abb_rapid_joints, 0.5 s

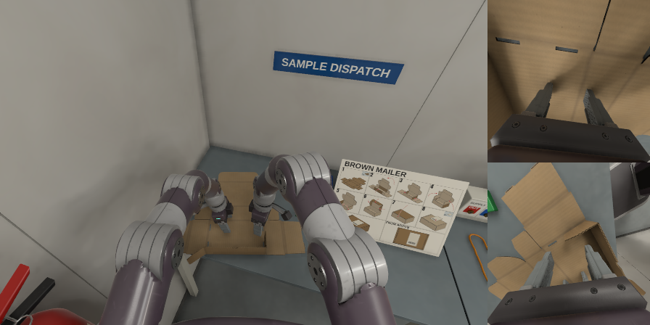R joints -18 56 11 82 1 31 -52, 493 -42 102, -1 1 -100, -94 35 1, 60. L joints -5 70 22 53 22 36 -104, 547 93 17, 0 -22 -97, 100 -1 0, 60. Torso joints 777. Base. Camera 21 3 877, 72 3 -69, 4 -100 0
T_ROB_R: MoveAbsJ [-18.5,55.9,11.2,82.0,1.3,31.4,-52.0], vmax, fine, tool0;
T_ROB_R: g_MoveTo 60.4;
T_ROB_L: MoveAbsJ [-5.3,69.6,22.3,52.8,22.3,36.3,-103.5], vmax, fine, tool0;
T_ROB_L: g_MoveTo 60.3;
Set_torso [777.1];
Set_base [0.0,0.0,0.0];

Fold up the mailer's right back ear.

T_ROB_R: MoveAbsJ [-14.6,62.6,8.6,73.3,2.4,35.7,-35.8], vmax, fine, tool0;
T_ROB_L: MoveAbsJ [-5.2,71.7,22.1,51.4,22.8,36.2,-104.1], vmax, fine, tool0;
T_ROB_L: g_MoveTo 60.2;
Set_torso [776.1];
